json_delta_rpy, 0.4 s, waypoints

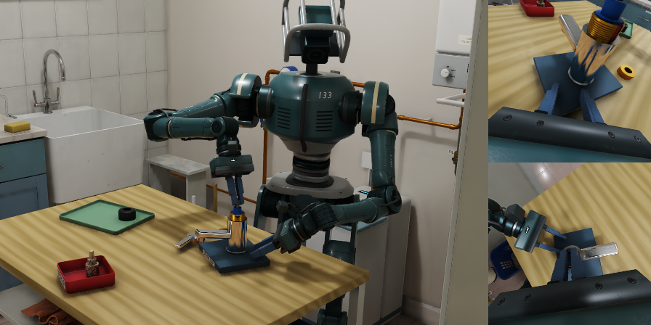R 505 -105 170, 40 31 -86, 62 -79 0, 7. L 519 -44 36, 8 -84 -54, -100 -9 0, 40. Base. Camera 2095 343 753, -93 -25 -28, -27 96 2

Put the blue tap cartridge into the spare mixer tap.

{"right": {"position": {"x": 3.0, "y": -1.4, "z": -0.2}, "rotation": {"roll": -1.3, "pitch": 2.0, "yaw": -0.3}, "grip": 0.54}, "left": {"position": {"x": 0.8, "y": 2.3, "z": -20.5}, "rotation": {"roll": 2.4, "pitch": 0.4, "yaw": -0.1}}, "base": {"forward": 0.1, "left": 0.0, "turn_left": 0.0}}
